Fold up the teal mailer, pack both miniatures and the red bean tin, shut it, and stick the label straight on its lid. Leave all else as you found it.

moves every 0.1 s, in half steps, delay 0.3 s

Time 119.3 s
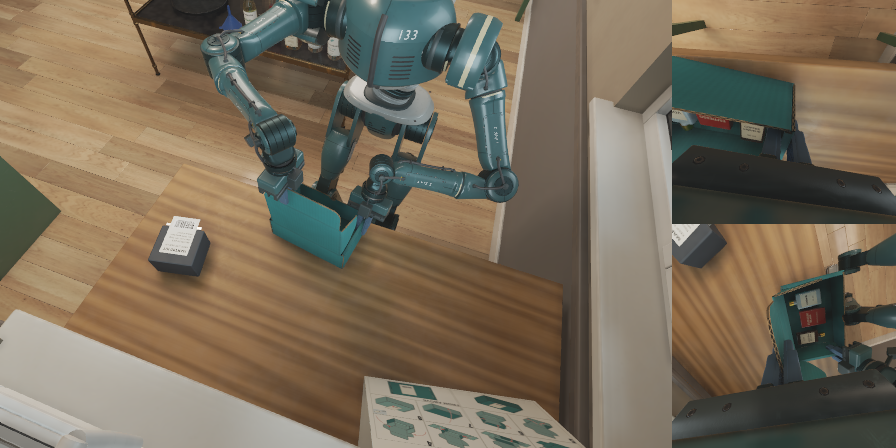C560 R476688372497600495548506587002e437641439 L526741382483594470587500451009e610694392

R500508504453500527500
R500508504453500527500
R500510504453500527500
R500512504453500527500
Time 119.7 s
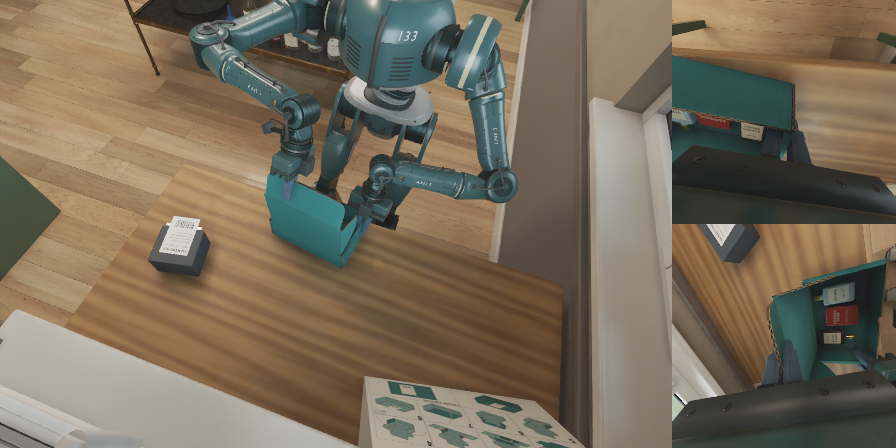C560 R477688374481592465544540580002e432640444 L526741382483594470587500452009e610695391

R500512502455500527500
R500514502455500527500
R500514500455500527500
R498516500457500527500
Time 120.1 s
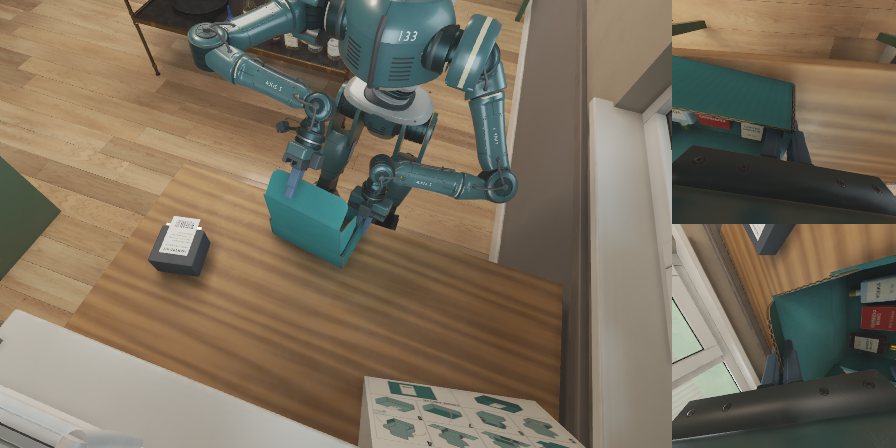C560 R477689375465568436534573560002e431642445 L526741382483594470587500451009e610695391

R498516498457500525500e529534477
R496516498457500525500e529530477
R498516498457500525500e532552483
R496516496455500527500e524572495
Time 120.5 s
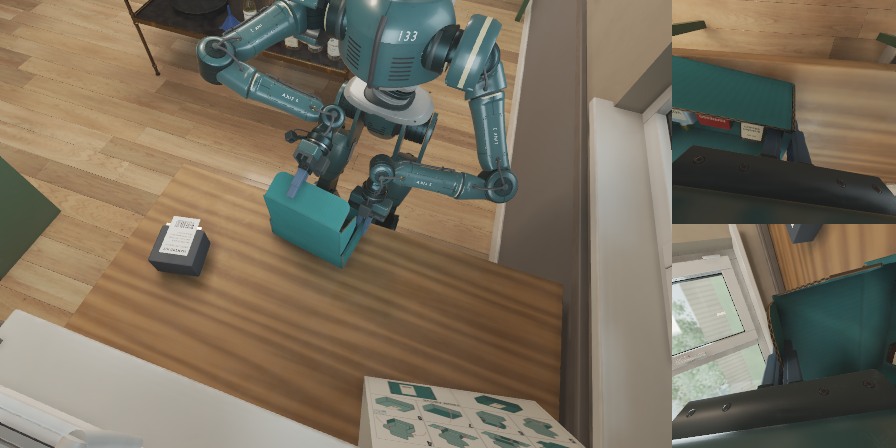C560 R478691375455534418517594530002e434649442 L526741382483594470587500451009e610695391

R496516496459502523500e518576505
R496512498476502515500e512548506
hold
hold
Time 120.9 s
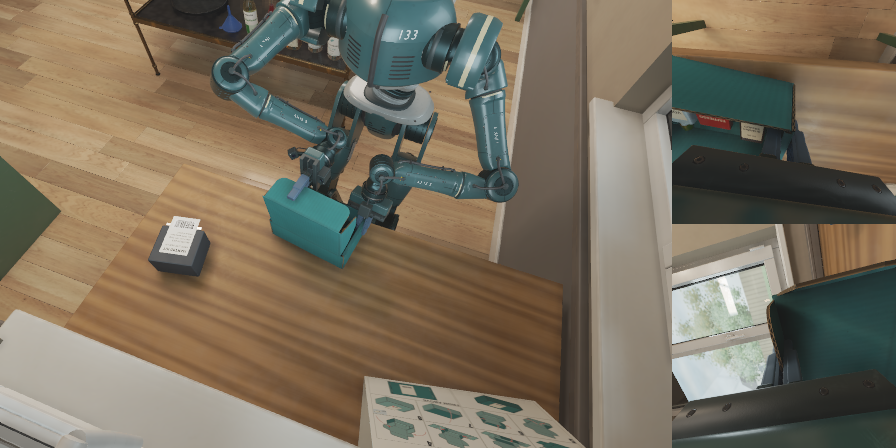C560 R478694375453490412496600491002e441663439 L526741382483594470588500452009e610694392

R498506500502502500500
hold
hold
R498506500502502500540 L500500500500502500525
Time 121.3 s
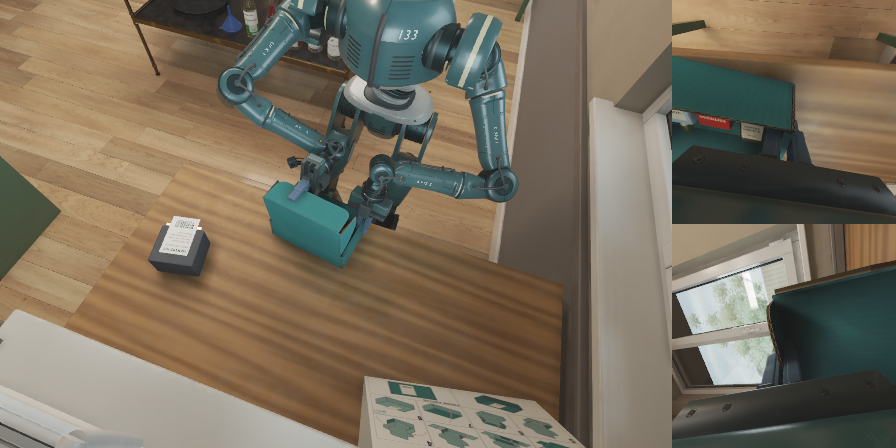C560 R478694375453482413492598484002e442665439 L526741382483594470588500452009e610694392

R498504502502502500540e496512508
R498502502502502500540e494518512
R498498502504502498540e490516514
R504494510522502487540e477512525
R509488518543500477540e469498529
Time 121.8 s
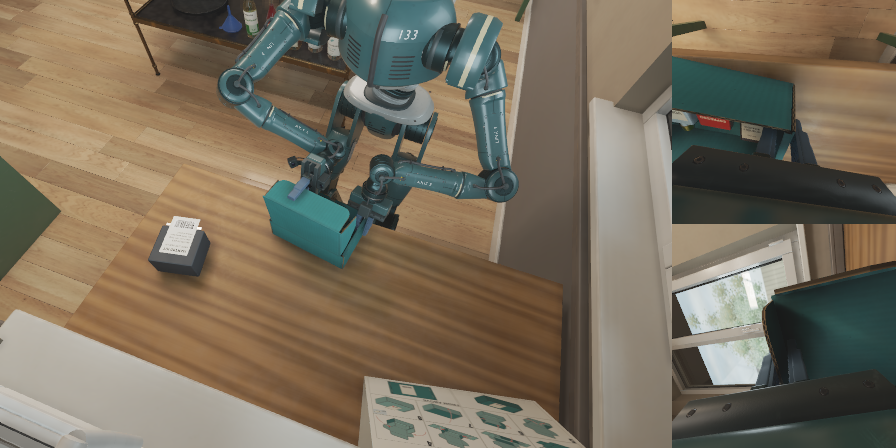C560 R478694375453482413492598485016e441666440 L526741382483594470587500451022e610694392

R513480524551500471539e469480521
R515476528553500470500e478472511 L500494502
R515468524553500470500e480458503 L504464510
R513462520553500470500e484454498 L510430516500498500500
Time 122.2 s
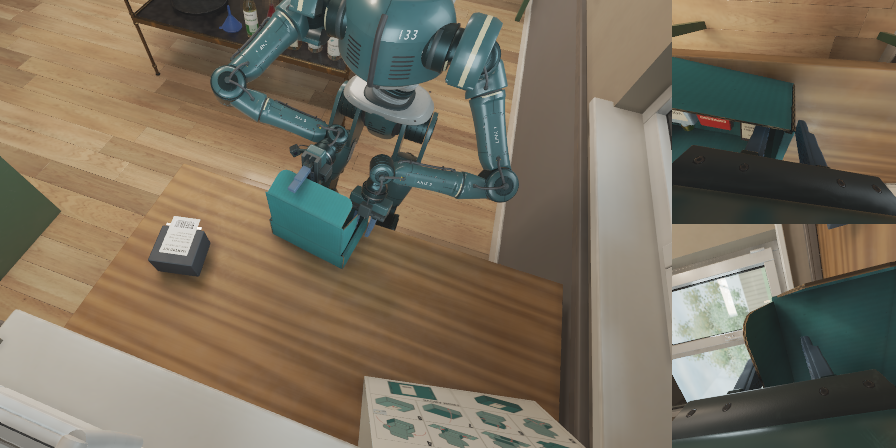C560 R479692379452512413506599510057e436666445 L526741382483594470587500451034e610694392

R511458518553500470500e492458496 L518416505504500502500
R509458518555500470500e494462496 L526420487512502504500
R504458512555500470500e494440494 L537436457520504509500
R500460502553500470500e492412496 L544450433528506513500
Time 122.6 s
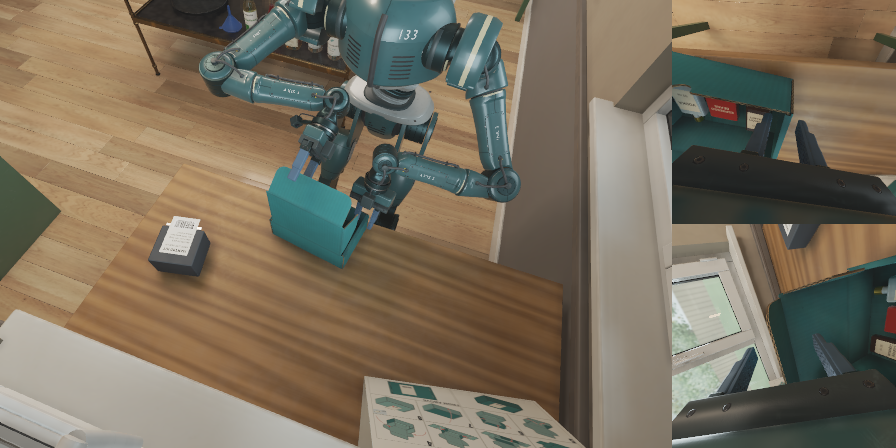C560 R482685383458549424524587543078e433660445 L527731384483594470587501451034e610692390

R485468474545500475500 L548458419530506515500
R468478447539500477500 L542462423528506515500
R460486433535500479500e518474483 L525476453518504509500
R460486435530500483500 L510492484
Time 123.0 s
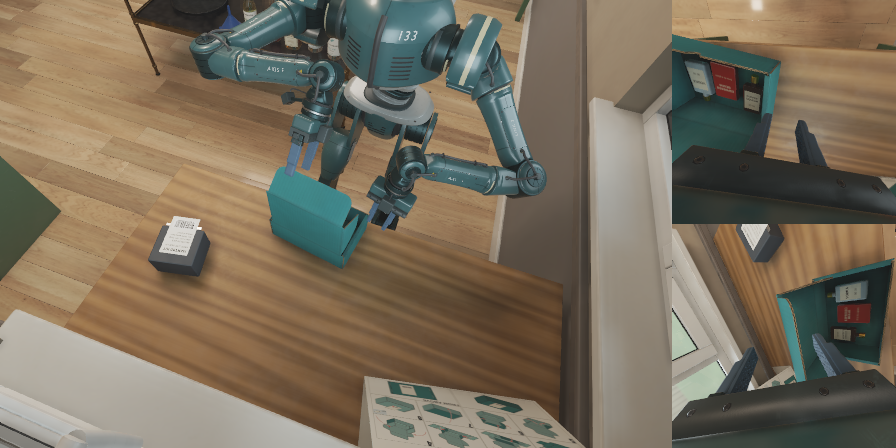C560 R481675382474584453540554574078e432644444 L537717372474596489584518449034e624681388

R475490461518500489500
R490500486 L500502502500500500500
hold
hold
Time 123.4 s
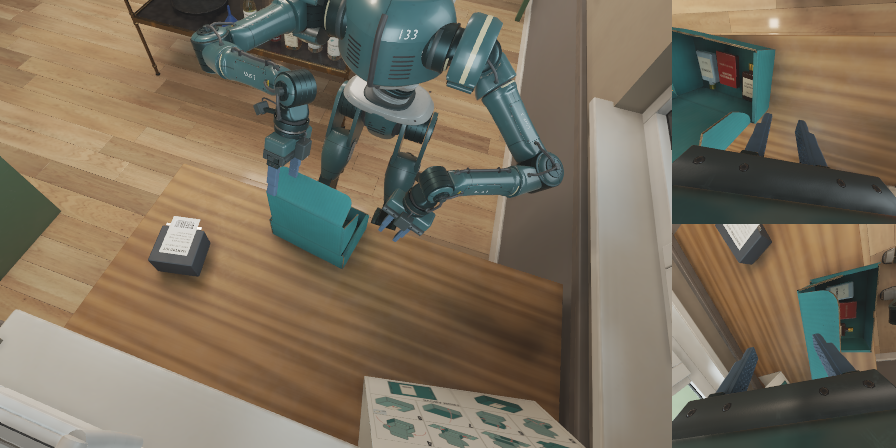C560 R474672371485595472545532583078e435640441 L540714365469595498583525450034e628677388

hold
hold
R508526512 L500502500500500500466
R515550524502502500500
R521558533504502498500 L500500500
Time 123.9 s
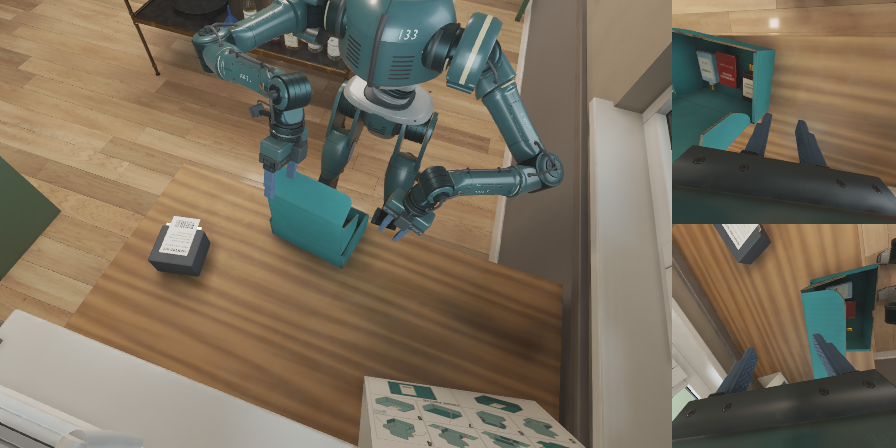C560 R474672370485595473546531583078e436640441 L540714365469595498583526450034e628677388

R523552541506500496500
R527546547508500496500
R527544549506500498500 L496500494502500500500
R527544549506500498500 L481502459512502508500
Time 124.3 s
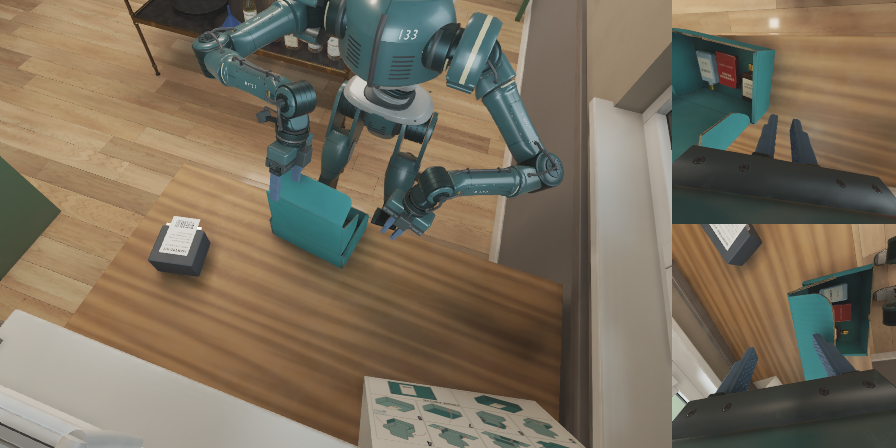C560 R477682375486596474546529584078e434646442 L540714366469595498582526450010e628677388

R527546549506500498500 L460504425522504515500
R525546547504500498500 L442512418528504515500
R525548545504500498500 L426524434530502509500
R525548543504500498500 L415530470528500503500
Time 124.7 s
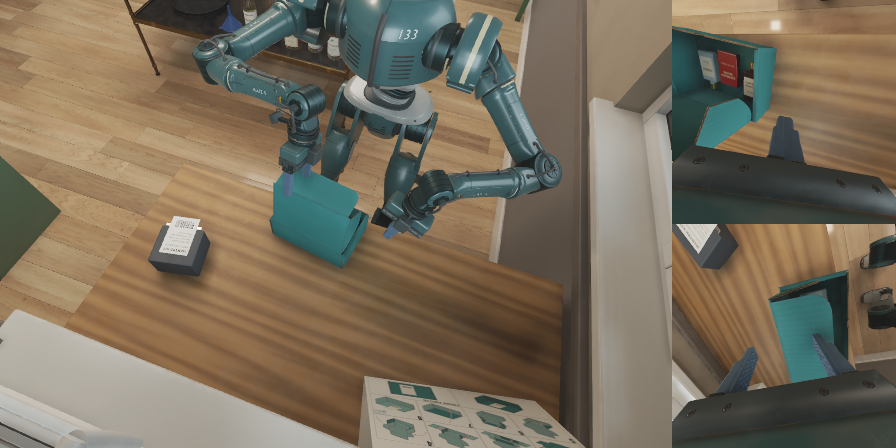C560 R482690385488597478547525585078e432650444 L539714362467594501582529450000e626677387

R525552541506500496500 L408534503522500501500
R521556537506500496500e500526508 L411530527516500500500
R515558530506500498500 L415524538512500500500
R508538516504500498500 L419518542508500500500
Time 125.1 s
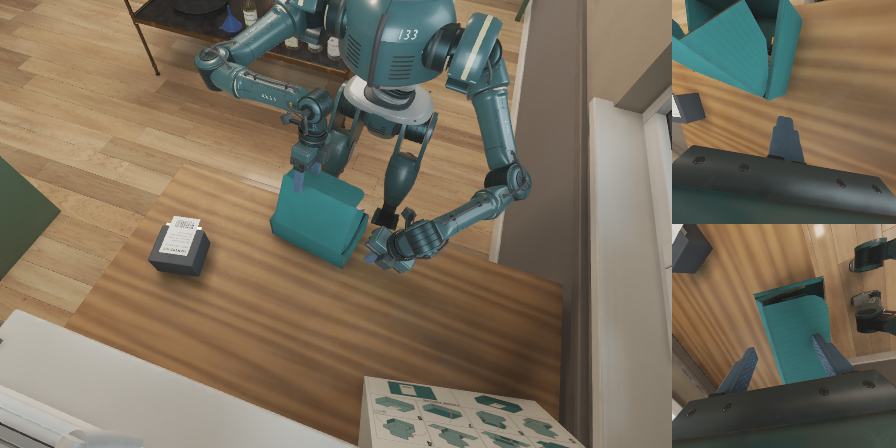C560 R488700394489598481547522585078e432657446 L524719349460589522578545457000e606680381

L421520544508498500500
R500500500 L437524536506498500500
R500502498 L455530527504500500500
R496512492 L476534517
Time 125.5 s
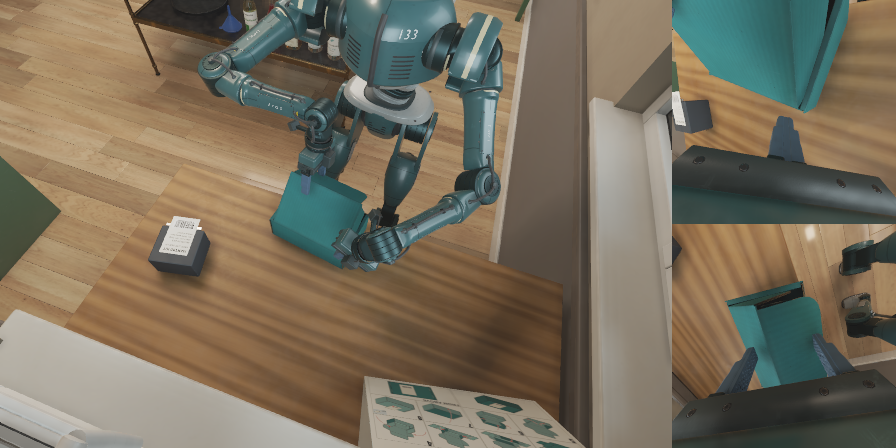C560 R491711401492599485548517586078e432662448 L504725357460586532578550462000e586684381

R492526486 L490532510
R489532482 L496522504
R489530480502500500500
R487528478504500498500
